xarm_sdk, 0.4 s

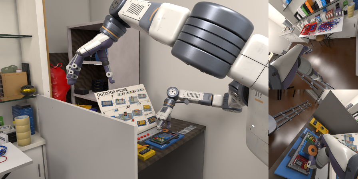R 318 -576 862, 0 -1 -100, 70 72 0, 26, tips 16 19 107, 16 75 108, 6 45 63, -10 43 56, -22 42 51. L 618 -93 1225, 0 0 -100, -100 0 0, 96, tips 15 12 123, 21 -106 124, 4 -106 125, -13 -107 122, -28 -104 102. Base. Camera 498 531 1311, -1 -98 -18, -100 1 -1
right.set_servo_cartesian([317.8, -575.9, 862.1, -179.8, 0.3, 135.9])
right.set_gripper_position(226)
right.move_thumb(16.5, 19.1, 106.7)
right.move_index(16.2, 74.7, 108.0)
right.move_middle(6.1, 44.8, 62.6)
right.move_ring(-10.1, 42.8, 55.8)
right.move_little(-21.8, 41.7, 51.2)
left.set_servo_cartesian([617.9, -93.0, 1225.1, 180.0, 0.0, -90.0])
left.set_gripper_position(850)
left.move_thumb(15.0, 12.0, 123.1)
left.move_index(21.1, -105.6, 124.2)
left.move_middle(4.0, -106.2, 125.3)
left.move_ring(-12.6, -106.9, 121.5)
left.move_little(-28.2, -104.4, 102.2)
base.move(0.0, 0.0, 0.0)

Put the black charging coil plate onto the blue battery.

right.set_servo_cartesian([315.1, -563.5, 848.2, -180.1, 0.1, 136.0])
right.set_gripper_position(92)
right.move_thumb(16.3, 25.8, 104.6)
right.move_index(17.3, 66.5, 105.7)
right.move_middle(6.1, 44.8, 62.5)
right.move_ring(-10.1, 43.4, 55.4)
right.move_little(-20.9, 41.3, 51.2)
left.set_servo_cartesian([618.0, -93.0, 1225.1, 180.0, 0.0, -90.0])
base.move(0.1, 0.2, 0.0)
